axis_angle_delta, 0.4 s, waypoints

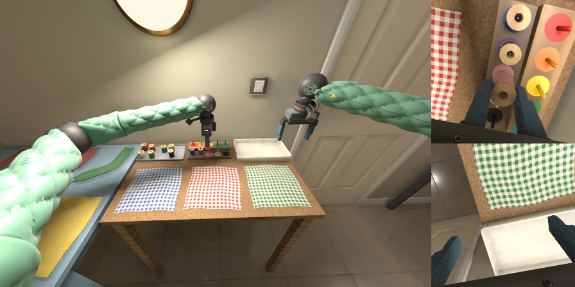R 657 -360 194, 0 0 -100, 0 100 0, 110. L 773 12 95, 0 0 -100, 100 -3 0, 28. Base. Camera 151 -7 533, 81 -3 -58, -4 -100 0

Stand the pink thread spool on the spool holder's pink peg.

right position: 0.0 0.0 0.0
left position: -0.1 -0.8 -0.2; rotation: -0.18 -0.46 0.87 0.7; gripper: 2.1
base: 0.0 0.0 0.0
